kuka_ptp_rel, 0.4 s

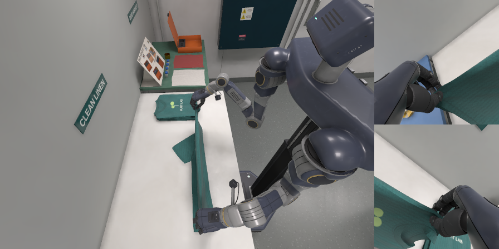R joints 73 2 -39 124 24 -86 -26, 405 -319 266, 14 0 -99, 99 0 14, 0, tips 17 44 122, 22 60 126, 3 58 126, -13 52 122, -28 53 110. L joints -10 -2 40 126 22 -83 -24, 402 300 258, 13 0 -99, -99 0 -13, 0, tips 16 -45 122, 21 -60 126, 4 -58 125, -13 -53 122, -28 -55 109. Torso joints 743. Base. Camera 432 427 1030, 4 -62 -78, -100 1 -5

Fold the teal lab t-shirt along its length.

R: PTP_REL {A1 -5.05, A2 4.90, A3 -2.72, A4 -10.45, A5 -2.96, A6 6.65, A7 5.08}
L: PTP_REL {A1 -1.31, A2 5.61, A3 -1.89, A4 -10.85, A5 -5.41, A6 4.06, A7 -1.02}
